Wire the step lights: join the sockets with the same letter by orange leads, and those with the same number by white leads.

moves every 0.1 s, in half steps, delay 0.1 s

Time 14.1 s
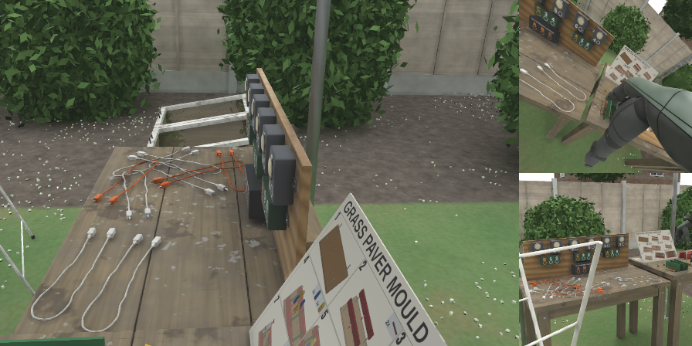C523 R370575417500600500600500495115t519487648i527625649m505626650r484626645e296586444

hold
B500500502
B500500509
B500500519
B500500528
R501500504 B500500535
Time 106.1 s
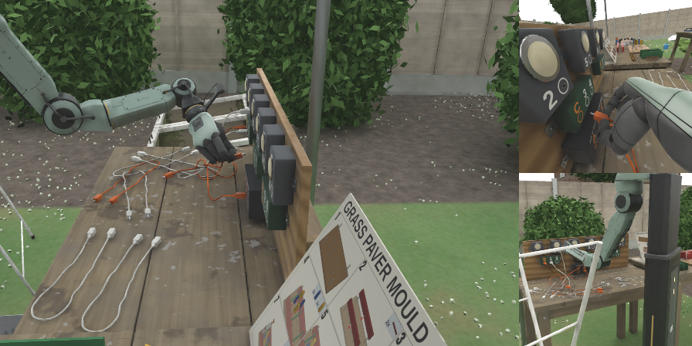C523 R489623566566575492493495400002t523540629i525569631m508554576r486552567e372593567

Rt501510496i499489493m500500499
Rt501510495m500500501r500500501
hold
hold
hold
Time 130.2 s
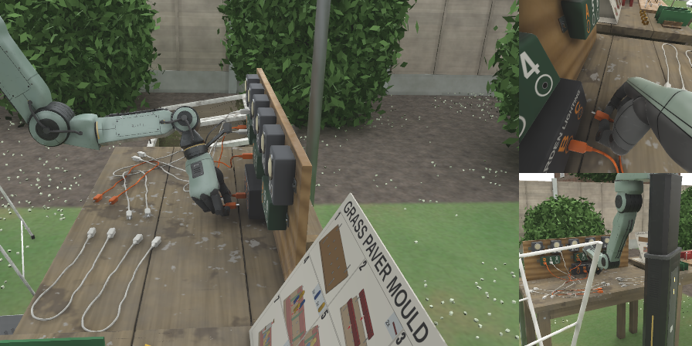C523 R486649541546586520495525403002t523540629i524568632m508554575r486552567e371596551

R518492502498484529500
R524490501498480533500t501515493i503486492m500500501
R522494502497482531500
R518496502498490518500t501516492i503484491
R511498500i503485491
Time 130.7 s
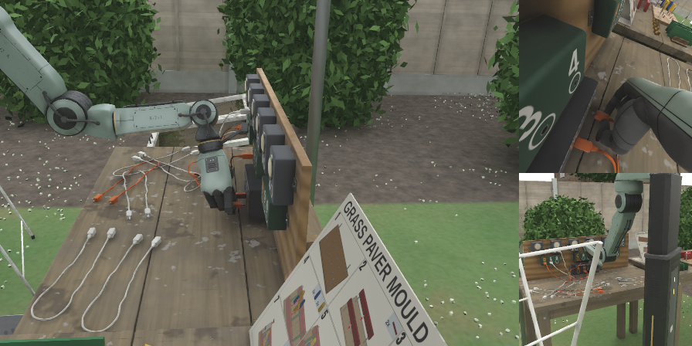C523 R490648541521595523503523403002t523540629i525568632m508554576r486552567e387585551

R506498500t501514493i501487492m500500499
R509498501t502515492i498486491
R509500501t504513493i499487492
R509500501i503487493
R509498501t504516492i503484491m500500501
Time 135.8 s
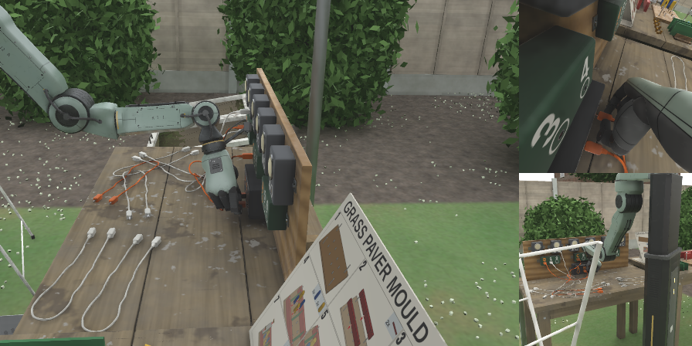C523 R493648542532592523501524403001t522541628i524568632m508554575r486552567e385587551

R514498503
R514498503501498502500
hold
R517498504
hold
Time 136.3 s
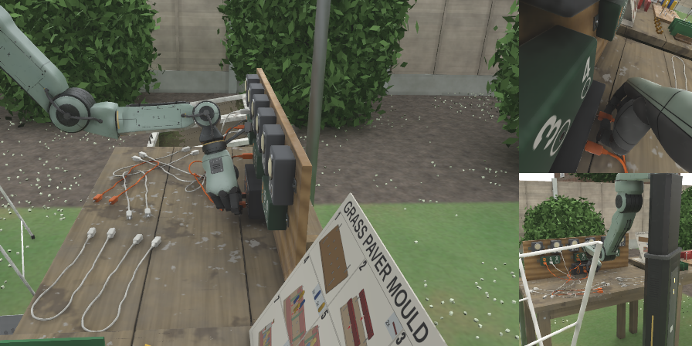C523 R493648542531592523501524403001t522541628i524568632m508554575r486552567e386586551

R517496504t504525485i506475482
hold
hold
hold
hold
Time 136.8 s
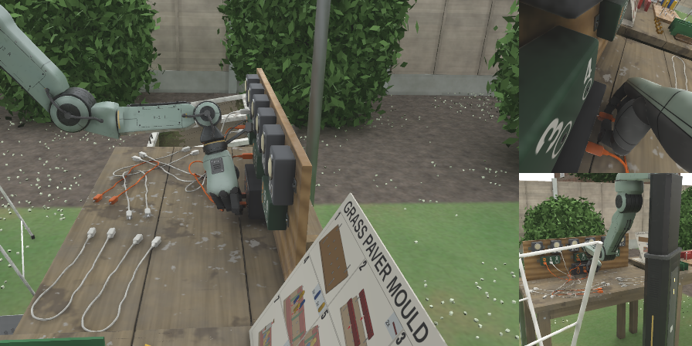C523 R494648542531592523501524403001t520542628i524569631m508554575r486552567e386586551

R516496507498502505500
R514494509497506510500
R514494509498504507500
R516496509
hold
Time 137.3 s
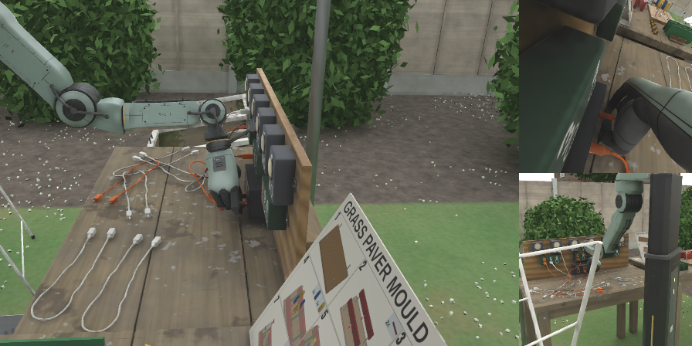C523 R494648542527594521496523403000t520542628i524569631m508554575r486552567e390583552

R518496508
R520498507
R520498507500498500500
R516498507
hold
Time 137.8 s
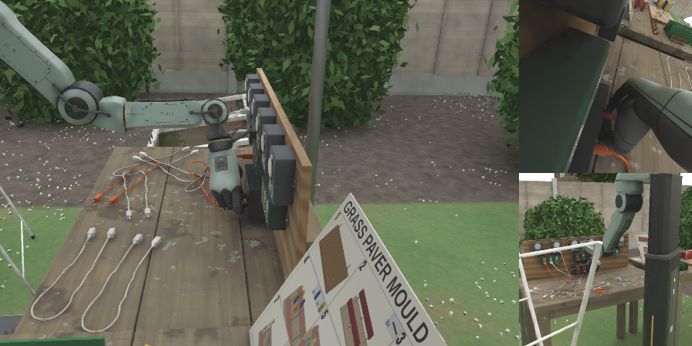C523 R495648542527594521496523403000t520542628i524569631m508554575r486552567e391582552

hold
R509496505
R502496506
R498496505
R495496504
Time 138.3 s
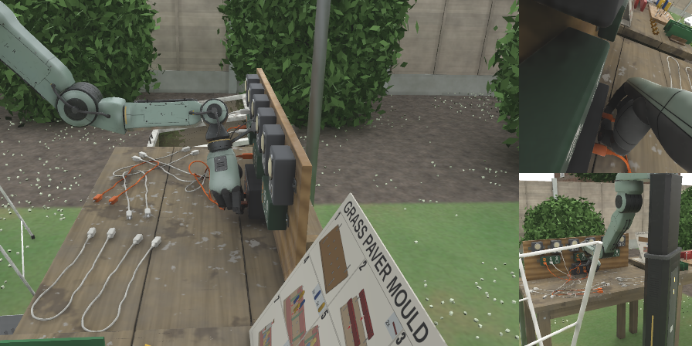C523 R494648542527594521497523403000t521542628i524569631m508554575r486552567e390583552

hold
hold
R500498506
R505498507
R509498505
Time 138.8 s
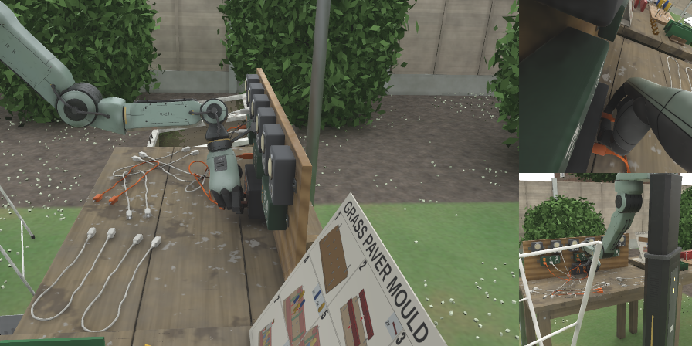C523 R494648542527594521497523403000t521542628i524569631m508554575r486552567e390583552

R509498505
R507498506
R502496506
hold
hold
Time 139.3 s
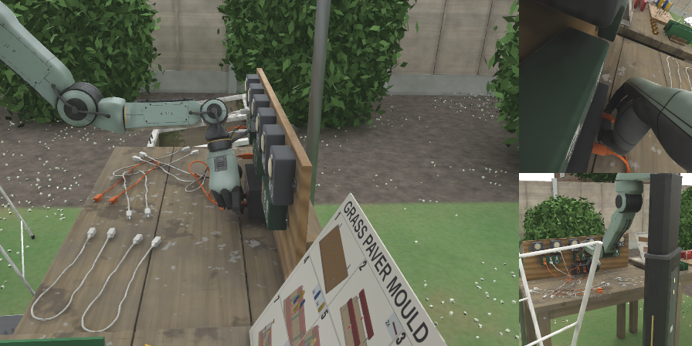C523 R494648542527594521497523403000t521542628i524569631m508554575r486552567e390583552

R500500500500500500500
hold
hold
hold
R500500500500500500500
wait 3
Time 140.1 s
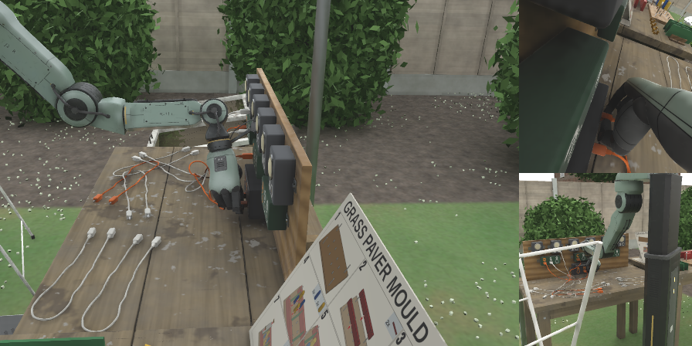C523 R494648542527594522496523403001t521542628i524568631m508554575r486552567e390583552

Rt504524486i505475483
Rt502512494i503487493
Rt500499500i500499500
Ri499500500
Rt500499500i498501500
hold
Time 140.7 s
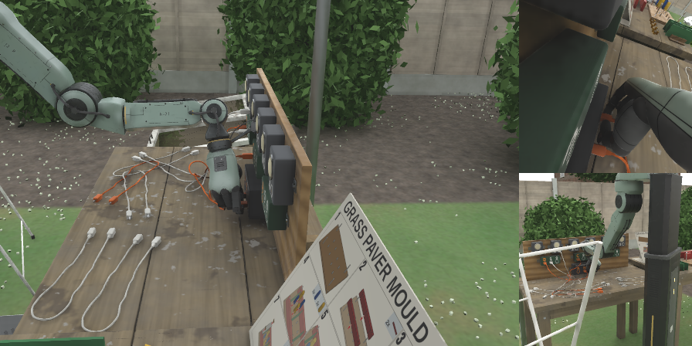C523 R494648542527594522496523403004t520539628i524570632m508554575r486552567e390583552

Rt501499499i500501499
Rt501495500i500505499m500500501r500499501
Rt502490501i499511498m500499507r500498506
Rt501491501i499511499m500497509
Rt501496500i499506499m500498509r500499506
Ri500501500m500500507r500499506
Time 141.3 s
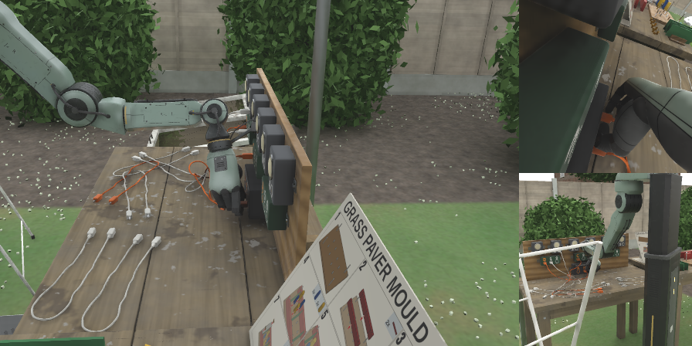C523 R494648542527594522496523403017t522530629i523581630m508552583r487550573e390583552

Rt500501500i500498500m500501505r500499506
hold
hold
R494496500m499500501r500500501
R483492500500498500500
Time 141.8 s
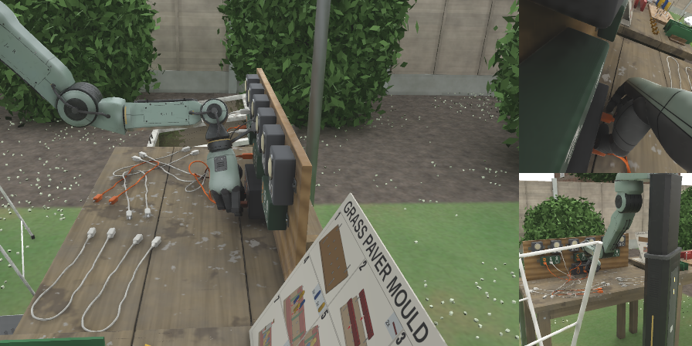C523 R494648542527594522496523403016t522531629i523580630m508552589r487549579e390583552

R469488497499496503500t500501500m500500501
R457482493500494504500t500502500
R450482492497486510500
R450482492495476515500t500501500
R450482494493470520500
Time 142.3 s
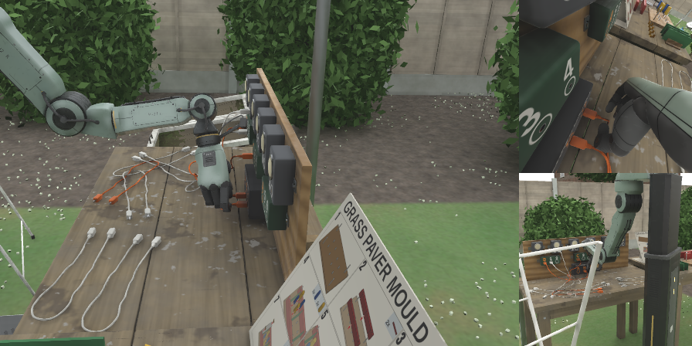C523 R483644541520595522504522402014t522533629i523580630m508552590r487549580e380591551

R450484498493468520500
R449486501491470521500
R448486503491470521500
R448484505490470519500
R447486508488470520500
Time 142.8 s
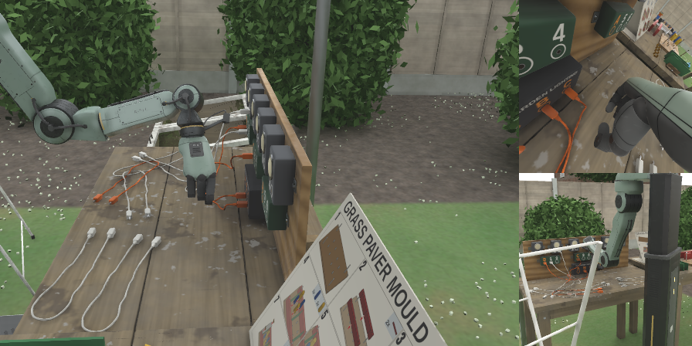C523 R468639540496599517529517406014t522533629i523580630m508552590r487549580e372595551

R449486512488470518500
R449488512488470518500
R449490512486470519500
R449490514485470517500
R448490516485470517500
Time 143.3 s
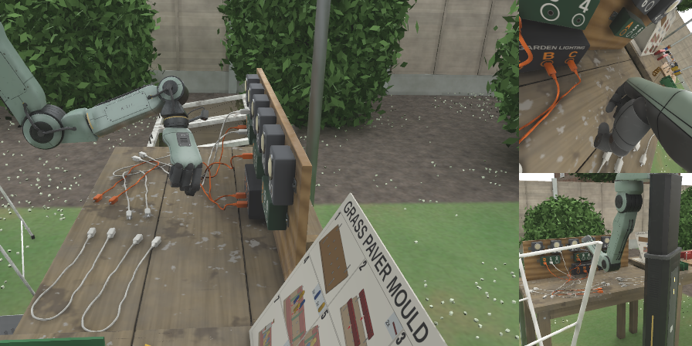C523 R454636542479598502550513414014t522533629i523580630m508552590r487549580e365599552

R447490519485470517500
R447492519482472516500
R449494518482472514500
R448494521482470514500
R446494521482470514500
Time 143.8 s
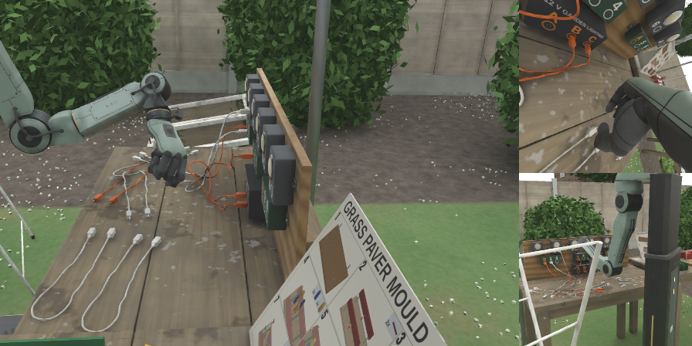C523 R438633547468592476573508432014t522533629i523580630m508552590r487549580e352604555

R446494521481472512500
R448496521480472510500
R449498522480472510500
R447500523480472510500
R447502523480470508500
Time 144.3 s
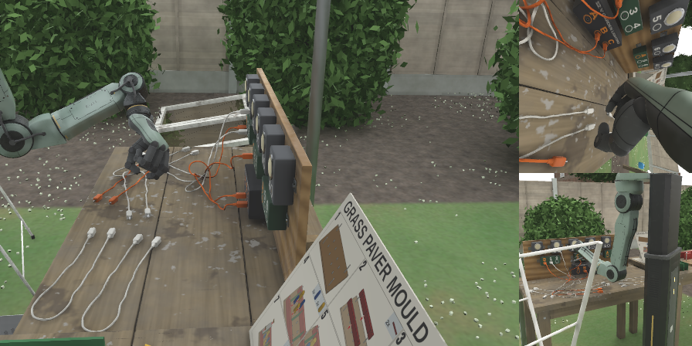C523 R423631552470581451589505454014t522533629i523580630m508552590r487549580e337607553

R448504525479470506500
R448510525479474506500
R448514525481476505500
R454522520486482503500
R469530514
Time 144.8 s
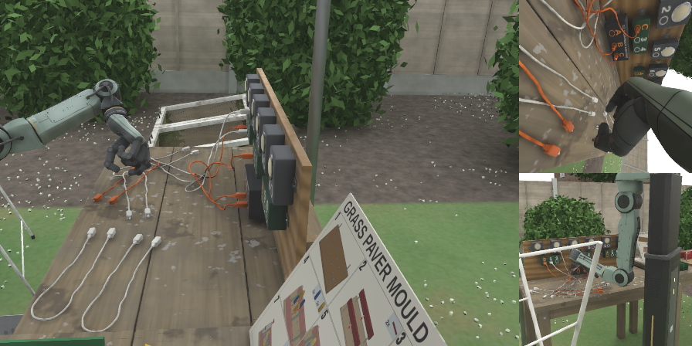C523 R409633558482568429598503478014t522533629i523580630m508552590r487549580e324608547

R483526507
R494512502501502502500
hold
hold
hold
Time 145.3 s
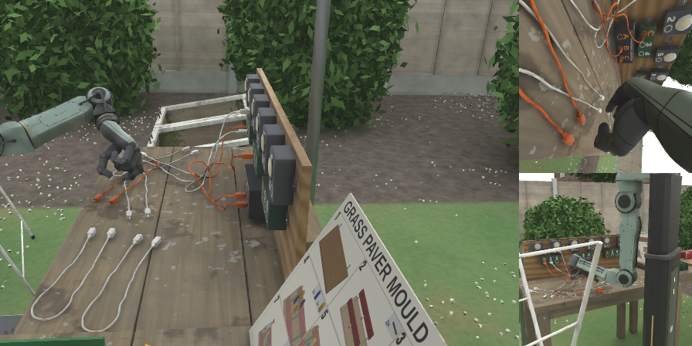C523 R406637559482567428598504479014t522533629i523580630m508552590r487549580e324608546

hold
hold
R498526494500498500500
R493550488499496498500t501505498i501495498m500500498r500500499
R492556486499494498500t500501500i500499500m499500500r500499500
R494550491t500504499i500496499m500500499r500500499
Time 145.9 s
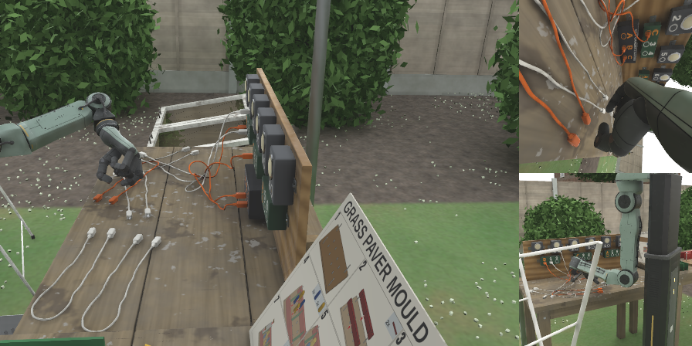C523 R405644557484567427598503481011t522535628i524578629m508552589r487549579e320608543

R498540494502498499500t500509497i501492497m500500497r500500497
R499528496t500499500i500499500m500500501r500501500
R499520498t500497501i500503501r500500501
R500514500i499506503
Rt501495502
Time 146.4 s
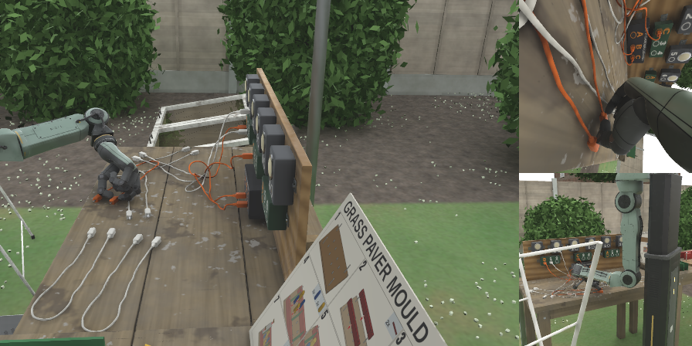C523 R405652556485567428598503482007t521538627i524576629m508552589r487549579e319608543

hold
Rt504495502
Rt504495502
Rt504498502i500498500
Rt503503501i501495500
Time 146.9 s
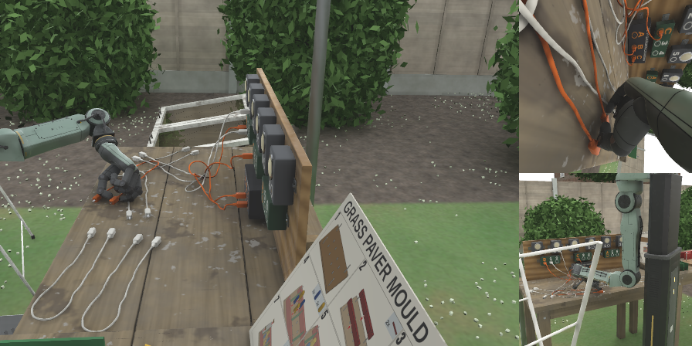C523 R405653556484568428598504482012t520534628i523578631m508552590r487548579e320608543

hold
Rt503504500i501495500
Ri500495500
Rt503503500i500495500
Rt502503500i500495500
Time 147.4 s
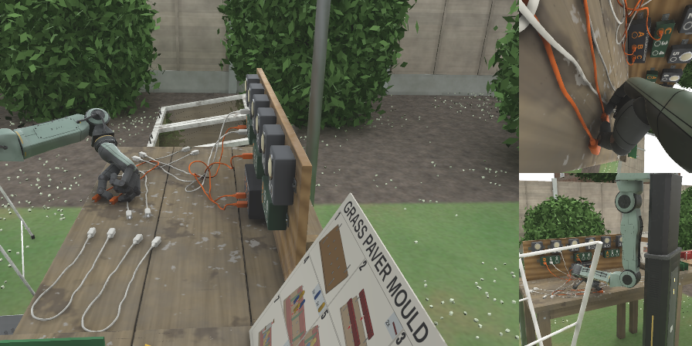C523 R404653556484568428598504482005t520538629i524572631m508552590r487548579e319608543

Rt503502498i501496498m500500499
Rt504513493i503486492m500500497r500500498
Rt505522488i505478486m500500496r500500496
Rt506524487i505476484m500500496
Rm500500496r500500496
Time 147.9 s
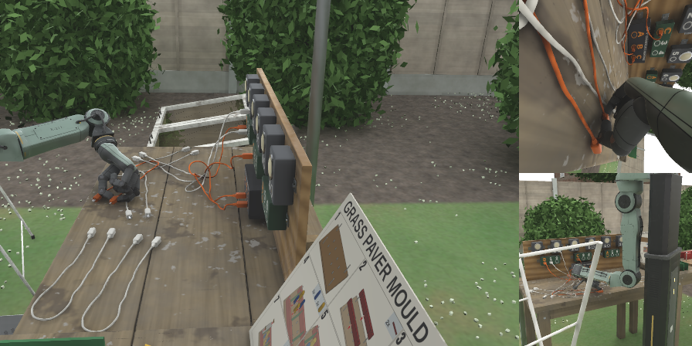C523 R405653556485568428598503482001t520540628i525569631m508552586r487548577e319608542

Rt506525486i505475483m500500496r500500497
Rm500500496r500500497
Rm500500496r500501497
hold
Rm500500496r500501497
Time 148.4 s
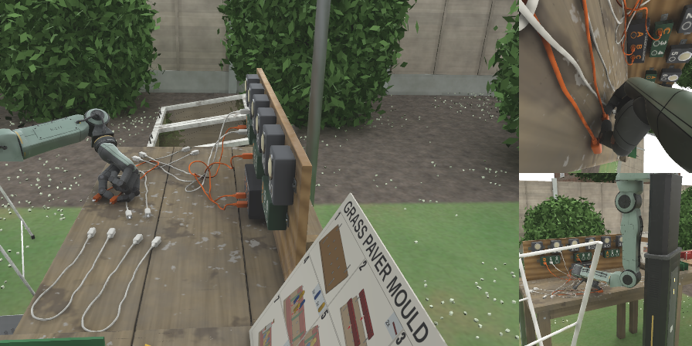C523 R405653556485568428598502482001t519541628i525569631m508552580r487549572e319608542

hold
Rm500501497r500501497
hold
R499492498
R500476500i505474483m500501499r500501499
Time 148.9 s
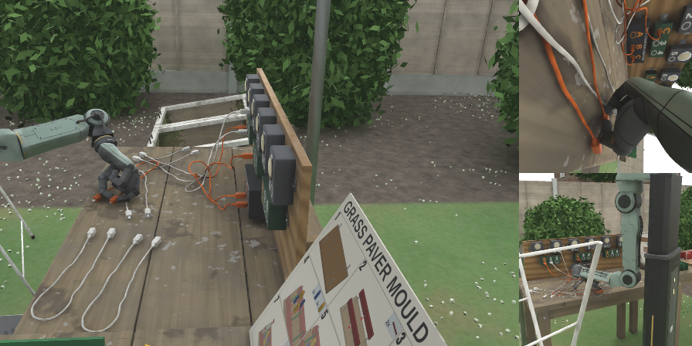C523 R405653556485568428598503482001t519541628i525569631m508553576r487550568e319608542

R507458502501492502500t506524487i504476484
R514448503501484502500t506520490i504479487m500501498r500502499
R525454503500476504500t505516492i503483489m500501498r500501498
R534466504498468507500t505513494i503486491
R541478505498464507500t505514493i503485491m501500500r499500500
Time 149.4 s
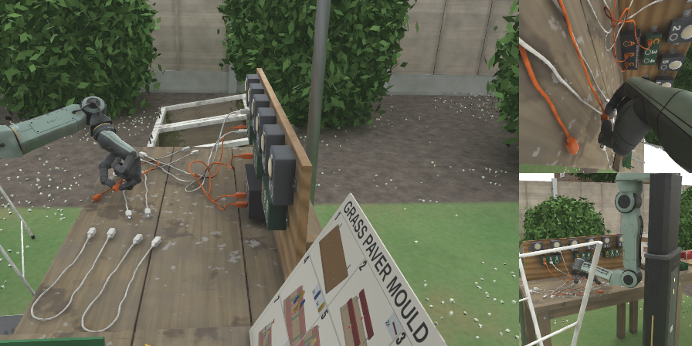C523 R409642557494568426600506497002t519540628i525568632m508555574r487552566e318608541

R548488507500462504500t504516492i501483490m500499501r500500501
R550494508500462504500t504519490i497483489
R549498509500462506500t505522488i497481487
R549500509500462504500t506524487i502477484m500500501
R550502506498462505500t506526485i505475482
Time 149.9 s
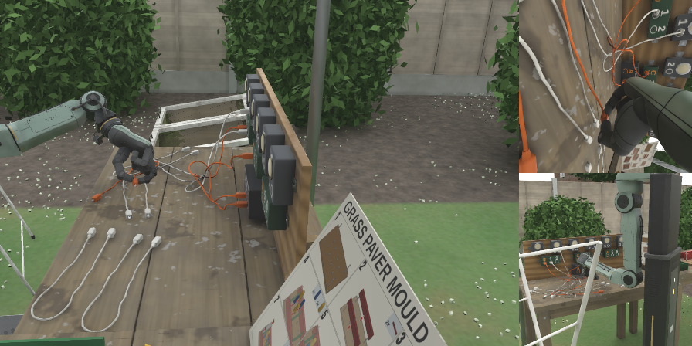C523 R423639559516567428594512532002t519540629i525568632m508554575r486552567e316608542

R550504506498462505500
R550504508498462505500
R549506509498462505500
R548508507498464505500
R548508507497464503500
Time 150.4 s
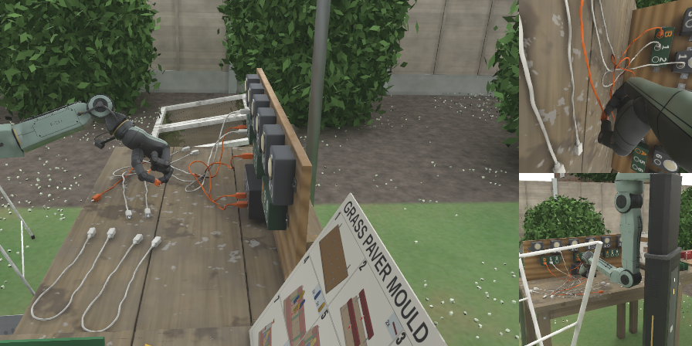C523 R436640561535566434579518559001t519540629i525568632m508554576r486552567e318608544

R548508507497462503500
R548508507497462503500
R550506506497462503500
R550506506495462504500
R548508507495464504500
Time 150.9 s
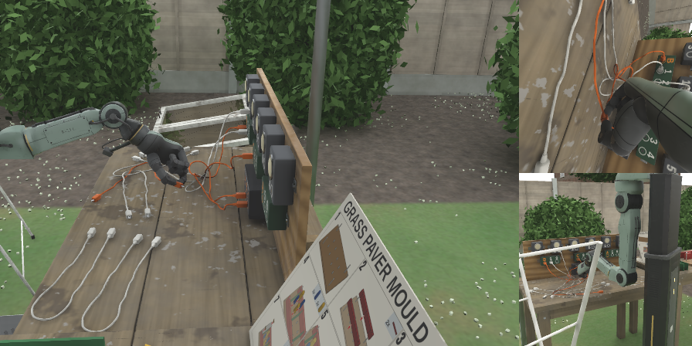C523 R452642564555566449549524584001t519540629i525568632m508554576r486552567e328608547

R548508507494464502500
R547508505494462502500
R547508505494462502500
R549506504494462502500
R549506504494462502500
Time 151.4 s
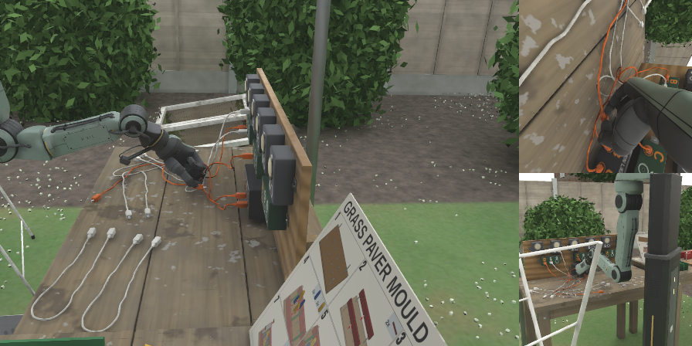C523 R466644566568565467517530594001t519540629i525568632m508554576r486552567e343606548

R550506506494464500500
R550506506494466500500
R552504505494468500500
R549502504496480500500
R543502505500494500500
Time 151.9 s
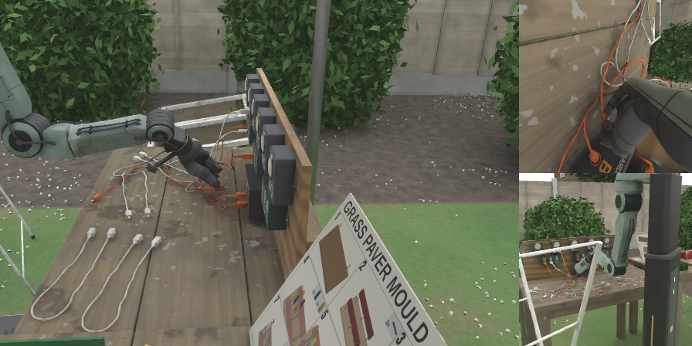C523 R481646568576564486487536592001t519540629i525568632m508554576r486552567e361601547

R525500503
Rt507527485i506474481
Rt506525486i505475482
Rt506522489i505478486m500500499r500500499
Rt506518492i504482489m500501498r500501498
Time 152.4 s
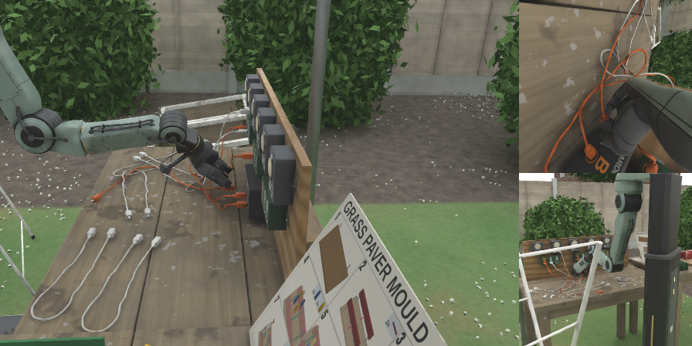C523 R485646569576564487486535592001t519540629i524568632m508554576r486552567e364599547

Rt505514494i503485491r500501499
hold
Rm500499501r500500501
hold
hold
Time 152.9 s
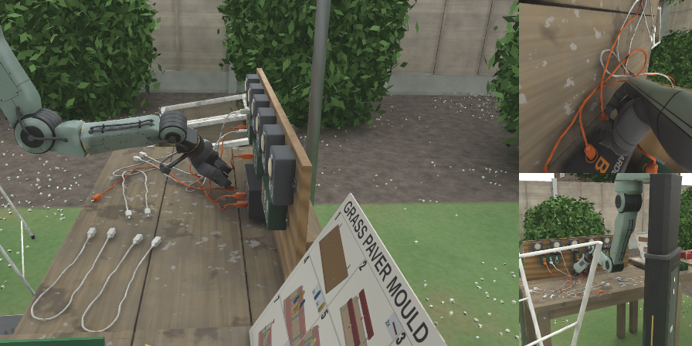C523 R485646569576564487486535592002t519540629i524568632m508554575r487553566e364599547

R512498502500504500500
R521496505500506500500
R521496505500506500500
R516500502
R511500500
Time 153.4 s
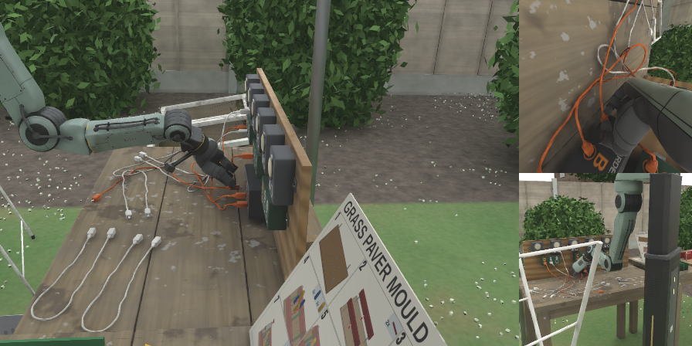C523 R489646569575564484490535593002t519540629i524568632m508554575r487553566e367598548

R509498501
R509498501
R509500501
R512502502t504517492i503483490m500500501r500499501
R512502502t504520490i504481488
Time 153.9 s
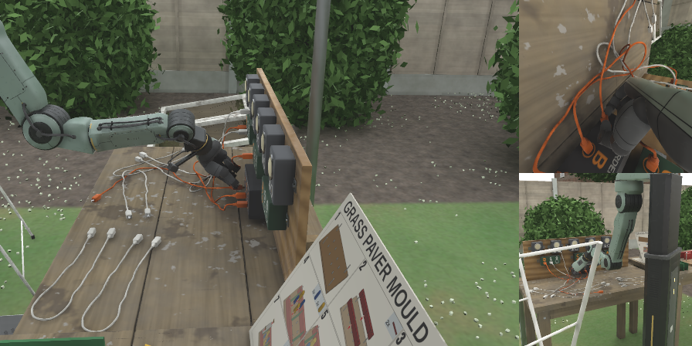C523 R491645570575564484490535593002t520540629i525568632m508554575r487552567e369597548

Rt504522489i504479486
Rt505525487i504477484
Rt505527485i505475482
Rt506528484i506474481
hold
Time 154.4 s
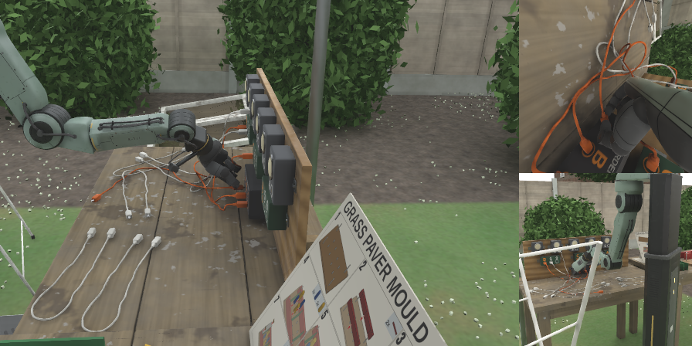C523 R492645570575564484490535593002t520540629i525568632m508554576r487552567e370597548

R509502501500502500500
R512500502
R513500501
R516502502
R518502502
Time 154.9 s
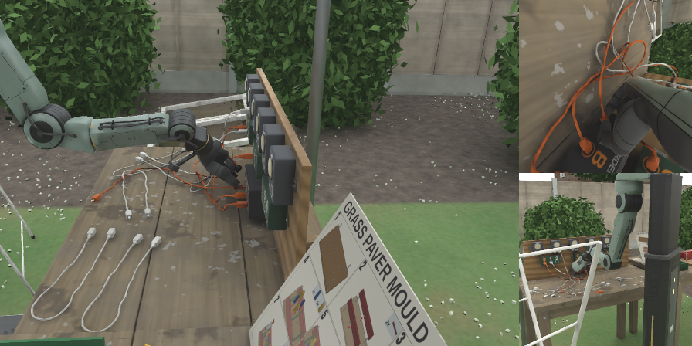C523 R492645570575564483491535593002t520540629i525568632m508554576r487552567e370597548

R520502501
hold
hold
hold
hold
